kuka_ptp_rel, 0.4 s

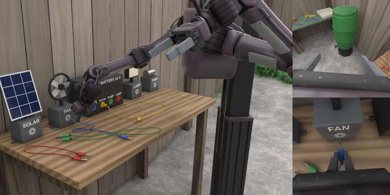R joints 53 17 -65 62 -58 -68 -34, 627 -154 55, 42 -36 -83, -65 -76 0, 15. L joints 107 140 -54 141 -73 7 -75, 308 509 496, 82 28 -50, 25 -96 -13, 110. Torso joints 781. Base. Camera 422 1296 635, -9 -95 -31, -100 9 2

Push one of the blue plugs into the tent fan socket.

R: PTP_REL {A1 2.38, A2 0.22, A3 -1.80, A4 -4.24, A5 3.52, A6 3.41, A7 -3.63}
R: GRIP(0.0)
